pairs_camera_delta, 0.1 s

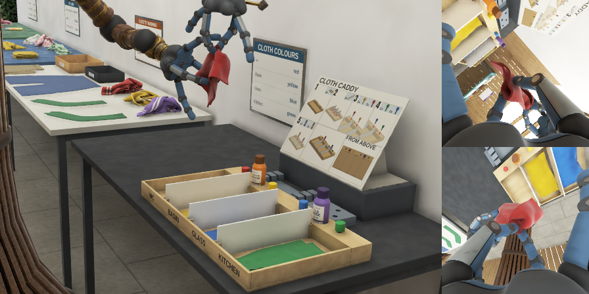R -10 -290 1734, -16 89 42, -76 17 -63, 0, tips 0 -4 175, 140 0 161, 1 16 178, -140 0 161. L -42 -208 1850, 74 51 -44, 61 -21 77, 0, tips 0 5 175, 138 0 162, 0 -14 178, -138 0 161. Base. Camera 1521, 3 -96 -29

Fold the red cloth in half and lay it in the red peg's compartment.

R: position x=-7 y=+4 z=-5 rotation rx=+2.2 ry=-1.6 rz=+2.0 grip=-1 thumb thumb_x=+0 thumb_y=+7 thumb_z=-5 index index_x=+0 index_y=+0 index_z=+1 middle middle_x=-1 middle_y=-9 middle_z=-5 ring ring_x=+0 ring_y=+0 ring_z=+0 | L: position x=+7 y=-10 z=+6 rotation rx=+3.4 ry=-1.2 rz=+4.6 thumb thumb_x=+0 thumb_y=-8 thumb_z=-5 index index_x=+2 index_y=+0 index_z=-2 middle middle_x=+0 middle_y=+15 middle_z=-9 ring ring_x=-1 ring_y=+0 ring_z=-1 | base forward=+0 left=+0 turn_left=+0.0
